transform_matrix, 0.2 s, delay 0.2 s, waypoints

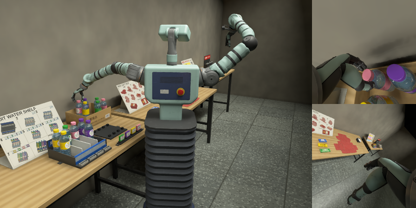R 382 -409 612, 0 0 -100, 100 0 0, 81, tips 13 -10 103, 18 89 104, 3 90 105. L 371 755 164, 0 0 -100, 18 -98 0, 42, tips 13 -12 104, 18 -66 105, 4 -67 105. Base. Camera -1565 -8 759, 95 6 -30, 7 -100 0
right matrix: -0.001 1.000 0.002 0.382 1.000 0.001 0.002 -0.409 0.002 0.002 -1.000 0.612; gripper: 0.081; thumb: 0.013 -0.010 0.103; index: 0.018 0.089 0.104; middle: 0.003 0.090 0.105
left matrix: 0.984 0.178 0.002 0.371 0.178 -0.984 0.000 0.755 0.002 0.001 -1.000 0.164; gripper: 0.042; thumb: 0.013 -0.012 0.104; index: 0.018 -0.066 0.105; middle: 0.004 -0.067 0.105
base: 0.000 0.000 0.000

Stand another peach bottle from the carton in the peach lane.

right matrix: 0.000 1.000 -0.001 0.382 1.000 0.000 0.001 -0.409 0.001 -0.001 -1.000 0.611
left matrix: 0.982 0.188 0.007 0.371 0.188 -0.982 -0.001 0.755 0.006 0.002 -1.000 0.150; gripper: 0.029; thumb: 0.013 -0.017 0.104; index: 0.018 -0.058 0.105; middle: 0.004 -0.059 0.105
